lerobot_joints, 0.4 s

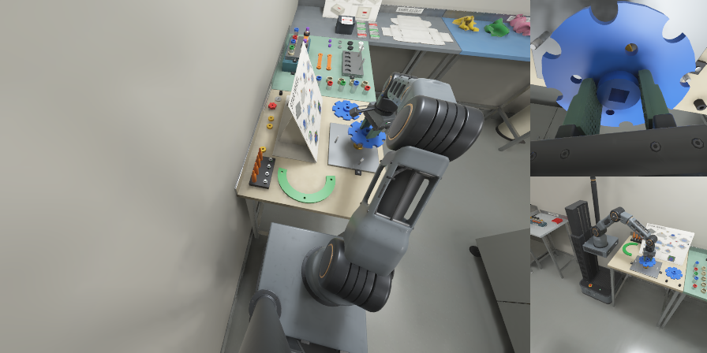R joints 12 40 75 0 64 -127, 598 -115 108, 0 0 -100, 91 42 0, 41. Torso joints 480. Base. Head 12 60. Camera 5 180 641, 49 10 -87, 21 -98 0
{"j1.pos": 12.1, "j2.pos": 40.5, "j3.pos": 75.2, "j4.pos": 0.0, "j5.pos": 64.2, "j6.pos": -126.8, "grip.pos": 44, "t1.pos": 480.3, "forward.pos": 0.0, "left.pos": 0.0, "turn_left.pos": 0.0, "pan.pos": 12.0, "tilt.pos": 60.1}

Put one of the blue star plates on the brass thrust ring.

{"j1.pos": 12.0, "j2.pos": 42.5, "j3.pos": 77.1, "j4.pos": 0.0, "j5.pos": 60.3, "j6.pos": -126.7, "grip.pos": 33, "t1.pos": 480.3, "forward.pos": 0.1, "left.pos": 0.0, "turn_left.pos": 0.0, "pan.pos": 12.0, "tilt.pos": 60.1}
